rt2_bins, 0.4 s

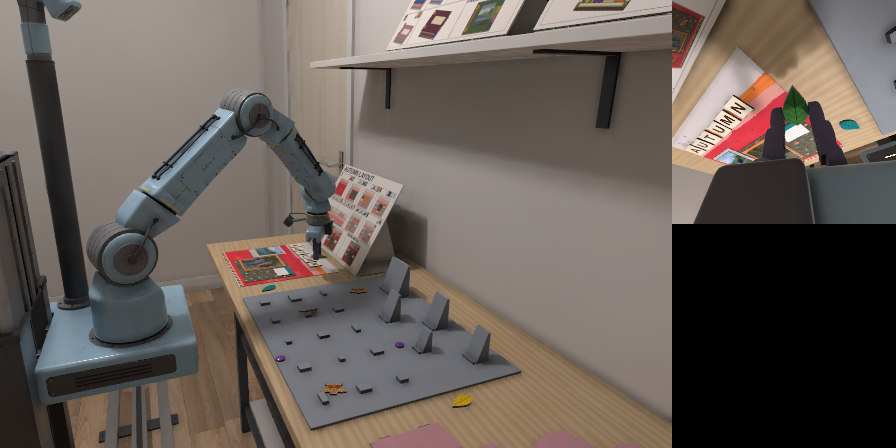R 565 212 76, -1 -1 -100, -50 -87 1, 24. Base. Camera 114 -1023 541, 37 89 -28, 93 -38 0

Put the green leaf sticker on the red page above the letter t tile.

0 120 214 122 128 127 50 197 128 128 128
